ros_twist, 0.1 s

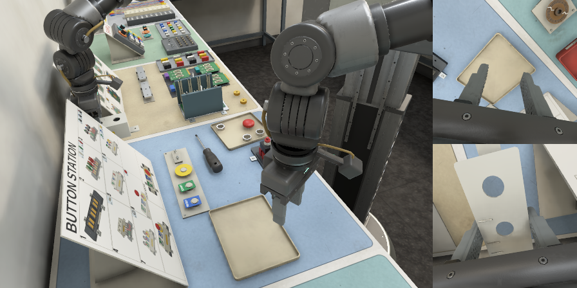R 556 -580 120, 0 0 -100, 54 84 0, 58. L 567 18 172, 0 0 -100, 100 -7 0, 46. Base. Camera 913 161 617, -59 -51 -62, -60 80 -8

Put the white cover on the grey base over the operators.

right_twist: {linear: {x: -0.214, y: 0.152, z: 0.021}, angular: {x: 0.00, y: 0.00, z: 0.00}}
right_gripper: {position: 0.049}
left_twist: {linear: {x: 0.000, y: 0.000, z: 0.000}, angular: {x: 0.00, y: 0.00, z: 0.00}}
left_gripper: {position: 0.046}
cmd_vel: {linear: {x: 0.000, y: 0.000}, angular: {z: 0.00}}
